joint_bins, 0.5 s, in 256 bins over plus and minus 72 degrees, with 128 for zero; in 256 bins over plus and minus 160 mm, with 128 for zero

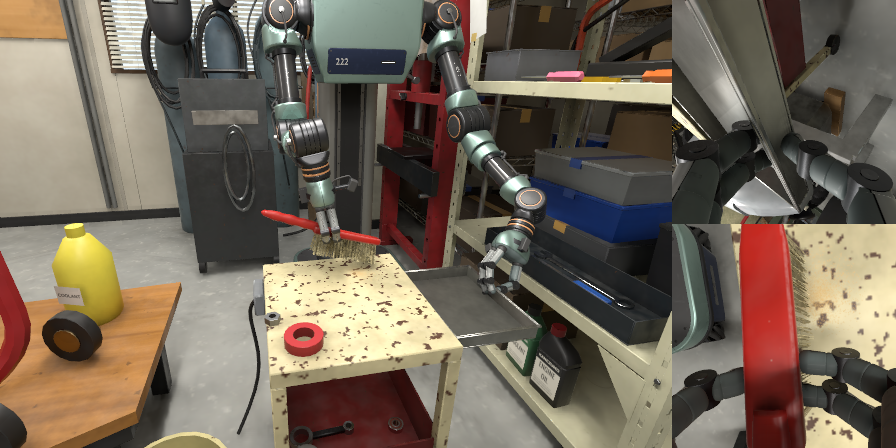R joints 10 -3 93 8 -102 6, 473 -173 71, 1 19 -98, 100 -6 0, 27, tips 0 -31 130, 12 16 131, -12 11 129. L joints 25 7 39 65 -51 -133, 611 167 -21, 46 -61 -65, 23 78 -58, 0, tips 0 6 144, 12 -9 146, -12 -11 146. Torso joints 540. Camera 1232 -324 412, -91 20 -37, 21 98 1

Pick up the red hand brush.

139 148 117 145 134 160 25 128 128 128 128 128 127 128 128 128 128 128 128 128 128 128 0 128 129 129 128 128 128 128 128 128 128
